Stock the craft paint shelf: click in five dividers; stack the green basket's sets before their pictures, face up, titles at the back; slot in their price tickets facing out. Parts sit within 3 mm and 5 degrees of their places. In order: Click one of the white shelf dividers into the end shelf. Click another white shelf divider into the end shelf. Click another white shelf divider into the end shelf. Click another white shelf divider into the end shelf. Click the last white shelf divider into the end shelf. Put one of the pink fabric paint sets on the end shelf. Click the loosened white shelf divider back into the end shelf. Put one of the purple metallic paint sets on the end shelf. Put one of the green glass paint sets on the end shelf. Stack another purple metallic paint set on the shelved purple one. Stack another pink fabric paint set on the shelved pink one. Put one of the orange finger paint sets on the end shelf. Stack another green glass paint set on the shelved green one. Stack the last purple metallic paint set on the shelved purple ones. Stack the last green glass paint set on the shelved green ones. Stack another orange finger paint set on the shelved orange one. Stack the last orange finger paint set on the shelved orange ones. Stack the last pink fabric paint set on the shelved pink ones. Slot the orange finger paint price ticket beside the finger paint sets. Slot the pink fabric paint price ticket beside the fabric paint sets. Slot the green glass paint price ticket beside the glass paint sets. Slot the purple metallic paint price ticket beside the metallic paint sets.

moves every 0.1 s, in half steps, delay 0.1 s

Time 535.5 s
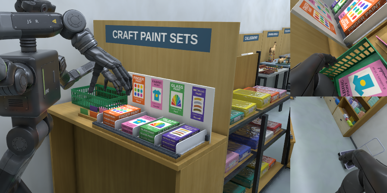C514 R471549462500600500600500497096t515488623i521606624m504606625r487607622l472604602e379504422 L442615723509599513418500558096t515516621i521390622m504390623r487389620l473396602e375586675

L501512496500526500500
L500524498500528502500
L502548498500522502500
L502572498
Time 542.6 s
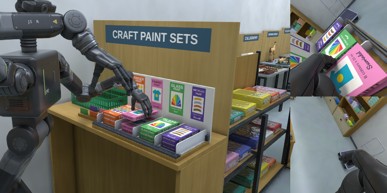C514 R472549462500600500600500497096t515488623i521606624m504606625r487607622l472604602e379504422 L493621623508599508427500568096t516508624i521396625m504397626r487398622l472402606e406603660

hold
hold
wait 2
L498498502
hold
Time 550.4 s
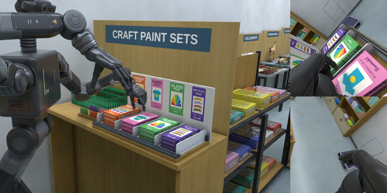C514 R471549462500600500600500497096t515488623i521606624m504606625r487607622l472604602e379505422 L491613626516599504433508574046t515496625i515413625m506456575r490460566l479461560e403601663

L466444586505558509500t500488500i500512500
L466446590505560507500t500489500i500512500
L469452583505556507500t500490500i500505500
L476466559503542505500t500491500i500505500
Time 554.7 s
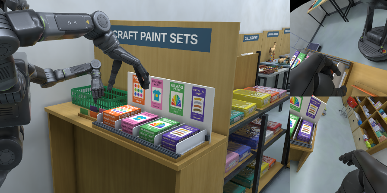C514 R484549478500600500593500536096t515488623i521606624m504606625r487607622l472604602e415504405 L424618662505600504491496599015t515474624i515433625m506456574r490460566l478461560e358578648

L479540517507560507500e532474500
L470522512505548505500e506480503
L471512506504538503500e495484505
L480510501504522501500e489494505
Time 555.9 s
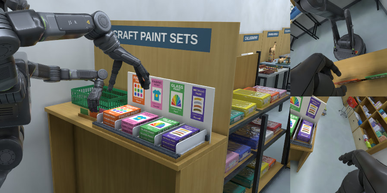C514 R484549478500600500593500536096t515488623i521606624m504606625r487607622l472604602e415504405 L419632667504599513532487594012t515473624i515435625m506456574r490460566l478461560e362573649

L500522500t499497500i500505500
L500514498500500500500t500497500i501505500
Lt500497500i501505500
L500500498t500497500i500505500
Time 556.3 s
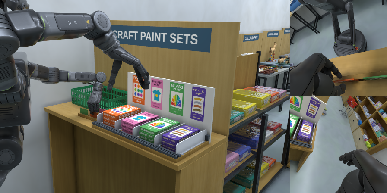C514 R484549478500600500593500536096t515488623i521606624m504606625r487607622l472604602e415504405 L419637667504599515528485595005t515468624i516441626m506456574r490460566l478461560e361574649

L500498500t500497500i500505500
Lt500496501i501506500
L500494500t500496500
L500490500t500495500
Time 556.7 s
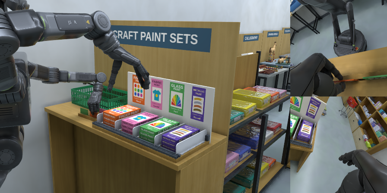C514 R484549478500600500593500536096t515488623i521606624m504606625r487607622l472604602e415504405 L419637667504599514528485595000t515465624i516446626m506456574r490460566l478461560e362575649

L500482500t500497499i500504499
L498474498t501493498i501508497m500500498r500500498l501500499
L500464498t501490496i502513495m500500497r500500497l501500497
L500460500t501489496m500500497
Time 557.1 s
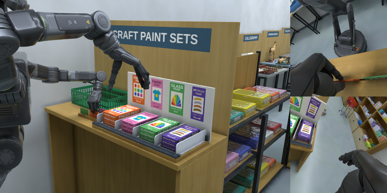C514 R484549478500600500593500536096t515488623i521606624m504606625r487607622l472604602e415504405 L419634667504599514528485595000t515463625i517448626m506456574r490460566l478461560e361574649

L500472500t501488496i502511496m500500497r500500497l501500497
Lm500500497r500500497l501499497
Lm500500497
Li501512495m500500497r500500497l500500498
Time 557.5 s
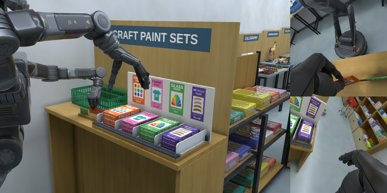C514 R484549478500600500593500536096t515488623i521606624m504606625r487607622l472604602e415504405 L419629667504599514528485595000t515462624i518449626m506456570r490460562l479461556e360572650

Lt501490496m500500497l500500498
L500494498m500500497r500499497l500500498
L500486498
L503476496500492500500i502511496m500500497r500499498l500499498
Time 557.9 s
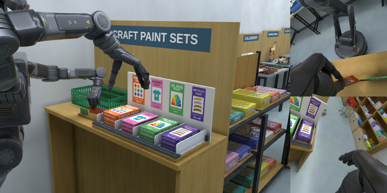C514 R484549478500600500593500536096t515488623i521606624m504606625r487607622l472604602e415504405 L419629667504599514528485595000t515462624i517449625m506456566r490460559l479460553e360572650

L505470491498482500500
L510468485496468499500
L515470478494452499500t502489497m500499499r500499499l500499499
L520474472494440497500
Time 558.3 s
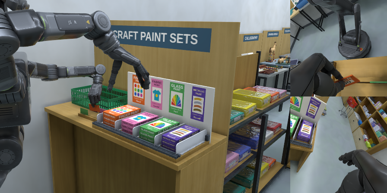C514 R484549478500600500593500536096t515488623i521606624m504606625r487607622l472604602e415504405 L420624666503599514517486598000t515462624i517449625m506456563r490459557l478459551e359571650

L522480471494434497500e459490506
L524484469495432495500r499499499
L524484469495430495500
L525484467497428494500
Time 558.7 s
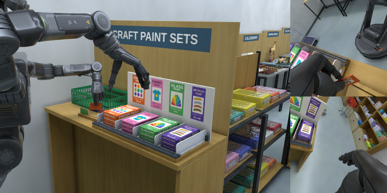C514 R484549478500600500593500536096t515488623i521606624m504606625r487607622l472604602e415505405 L425620660499599511474490596000t515462624i517449625m506455563r490458556l478458551e352569651

L523484467497428494500
L523482467499428494500
L523480465501428492500
L522470461503432492500
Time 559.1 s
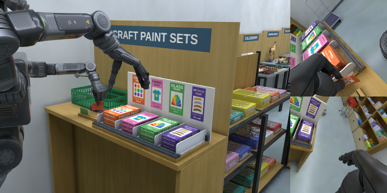C514 R484549478500600500593500536096t515488623i521606624m504606625r487607622l472604602e415505405 L429617654498600508431493572000t515462624i517449625m506455563r490458556l478458551e342566652

L519456452503438492500
L518438442503444490500
L513422431506450489500
L511430431506450489500
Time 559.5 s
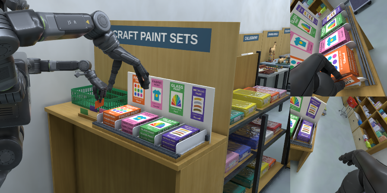C514 R484549478500600500593500536096t515488623i521606624m504606625r487607622l472604602e415504405 L433609645500599511407496536000t515462624i517449625m506455563r490458556l478458551e335561652

L512452439506446489500
L515488450503440490500
L517518462503434490500
L518542470505430493500
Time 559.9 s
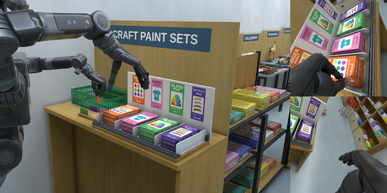C514 R484549477500600500593500536096t515488623i521606624m504606625r487607622l472604602e415504405 L436599633503599515400502501000t515462624i517449625m506455563r490458556l478458551e337561652

L520552474505428493500e583564487
L520554474507426493500e594572478
L520554474507426495500e601576467
L517556476506430497500e603576455
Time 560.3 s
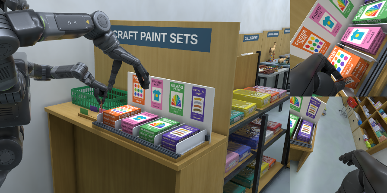C514 R484549478500600500593500536096t515488623i521606624m504606625r487607622l472604602e415504405 L439608627499598519411508454000t515462624i517449625m506455563r490458556l478458551e352573650

L517558478508434499500e593570452
L513556482508446501500
L508550487506462501500
L503538494502476500500
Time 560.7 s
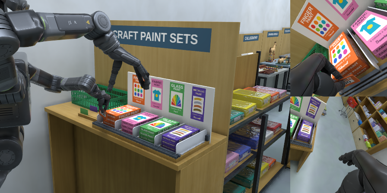C514 R484549477500600500593500536096t515488623i521606624m504606625r487607622l472604602e415505405 L442619623492597522440513421000t515462624i517449625m506455563r490458556l478458551e369587642

L500526498
L500514500
hold
hold
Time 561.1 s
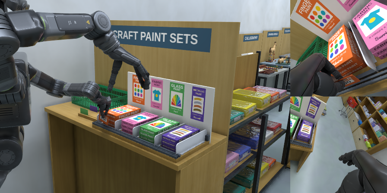C514 R484549477500600500593500536096t515488623i521606624m504606625r487607622l472604602e415505405 L443625622490597522449513415000t515462624i517449625m506455563r490458556l478458551e372591638

hold
hold
L498500502
L497498504
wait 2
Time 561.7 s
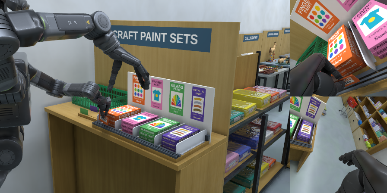C514 R484549477500600500593500536096t515488623i521606624m504606625r487607622l472604602e415505405 L443626622490597522448513415000t515462624i517449625m506455563r490458556l478458551e372591638

hold
L498508500502506500500
L498514498502510500500
L496516497
L498512498
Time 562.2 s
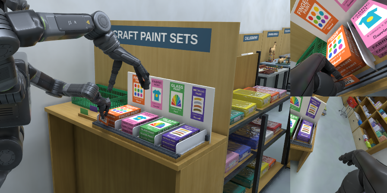C514 R484549477500600500593500536096t515488623i521606624m504606625r487607622l472604602e415505405 L442627622490597523446514417000t515462624i517449625m506455563r490458556l478458551e371591639

L500508502
L502504502
L503502505
L503502505
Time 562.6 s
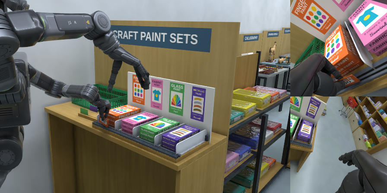C514 R484549477500600500593500536096t515488623i521606624m504606625r487607622l472604602e415505405 L443629622491597523445514418000t515462624i517449625m506455563r490458556l478458551e371592638

L500502502
L498504500498500498500
L496508501497500495500
L495510503493500491500
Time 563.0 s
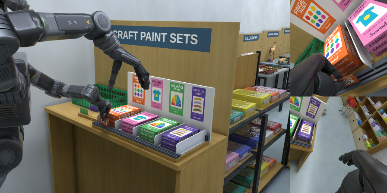C514 R484549477500600500593500536096t515488623i521606624m504606625r487607622l472604602e415505405 L443630622491597522445514418000t515462624i517449625m506455563r490458556l478458551e370592638

L493510505488500486500
L493508505482500481500
L493506507484500482500
L495506505488500486500
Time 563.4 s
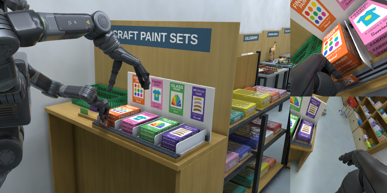C514 R484549477500600500593500536096t515488623i521606624m504606625r487607622l472604602e415505405 L442632622499599515446512417000t515462624i517449625m506455563r490458556l478458551e364592640

hold
L500502502496500497500
L500504500
L500506500
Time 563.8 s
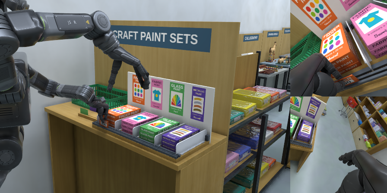C514 R484549477500600500593500536096t515488623i521606624m504606625r487607622l472604602e415505405 L442633623505599509447511416000t515462624i517449625m506455563r490458556l478458551e360592641

L500504500
hold
hold
Lt502494498i501506498
L500498500t499500500i500501500
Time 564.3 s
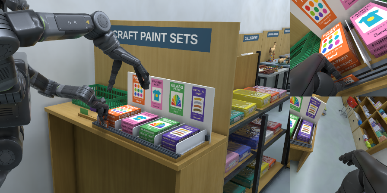C514 R484549477500600500593500536096t515488623i521606624m504606625r487607622l472604602e415505405 L442634623505599509447511416000t515462624i517449626m506455563r490458556l478458551e360592641

Lt500501500i500499500
Lt500502500i500498500
L500498502i500498500
L500496502t500503500i499497500
L500488502t500507500i498490500m500501504r500500503l500501503
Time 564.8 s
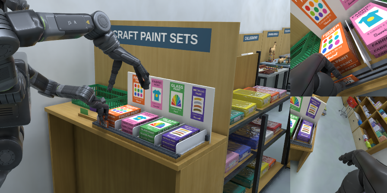C514 R484549477500600500593500536096t515488623i521606624m504606625r487607622l472604602e415505405 L442634623505599509447511416000t515465624i517447626m506455563r490458556l478458551e360592641

L498476500t500506500r500501504e505486507
L500462500t500503500i499493500m500501508r500502507l501502506
L500454500m500500505l501501503
L500466500t500499500m500499504r500500504
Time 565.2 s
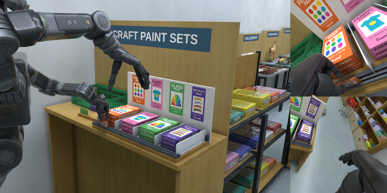C514 R484549477500600500593500536096t515488623i521606624m504606625r487607622l472604602e415504405 L442628623506599509447511416008t515470624i515438626m507456569r490459561l478460555e360590642

Lm500500502r500500502l500500502
Lm500500502r500500502
Lm500500502r500500502
Lm500500502r500500502l500500502
L500496500t500505500i500495500
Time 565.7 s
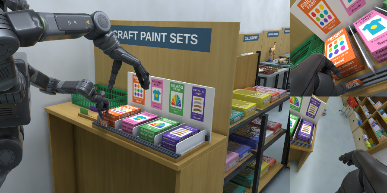C514 R484549477500600500593500536096t515488623i521606624m504606625r487607622l472604602e415504405 L442625623505599509447511416008t515469624i515437626m507456573r490459565l478460558e361589643

L500488500l501500501
L499474504500504500500i500495500
L496462512500510500500m500500501
L495452524498522502500
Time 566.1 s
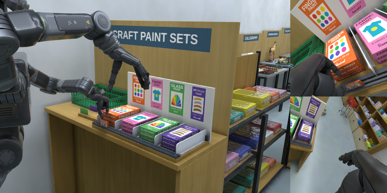C514 R484549477500600500593500536096t515488623i521606624m504606625r487607622l472604602e415505405 L442622623506599509445511417015t515474624i515432626m507456574r490459566l479460559e361588643

L491448535495534505500
L488446547493548507500
L484450556491558509500
L483452562493564509500
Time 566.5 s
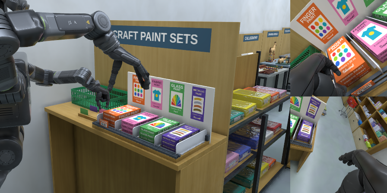C514 R484549477500600500593500536096t515488623i521606624m504606625r487607622l472604602e415505405 L440613630503600505425506434015t515474624i515432626m507456575r490459566l479460559e353578649

L485452565493566509500
L488456561495562509500
L491462551495554507500
L493472539497542506500
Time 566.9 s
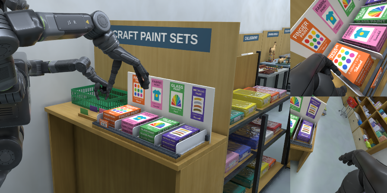C514 R484549478500600500593500536096t515488623i521606624m504606625r487607622l472604602e415505405 L437604642497600500404497471015t515474624i515432626m507456575r490459566l479460559e339565652

L495480525499530504500
L496488514500518502500
L497494504500508502500
hold
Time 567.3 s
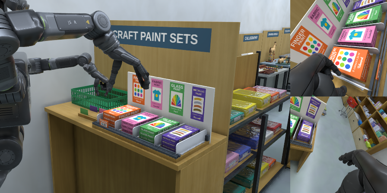C514 R484549478500600500593500536096t515488623i521606624m504606625r487607622l472604602e415505405 L436600647495600500401495489015t515474624i515432626m507456575r490459566l479460559e337562652

L500500498
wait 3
L502500498
hold
hold
